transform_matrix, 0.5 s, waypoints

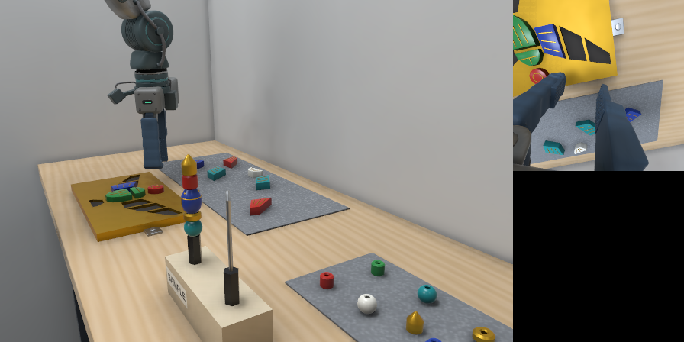R 571 9 51, 3 4 -100, 70 71 5, 53. Base. Camera 84 -739 269, 69 67 -28, 69 -73 -2
matrix: -0.711 0.703 0.033 0.571 0.704 0.709 0.041 0.009 0.005 0.053 -0.999 0.051; gripper: 0.053
base: 0.000 0.000 0.000

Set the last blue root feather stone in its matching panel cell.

matrix: -0.953 -0.302 -0.025 0.647 -0.303 0.951 0.060 0.044 0.005 0.065 -0.998 0.051
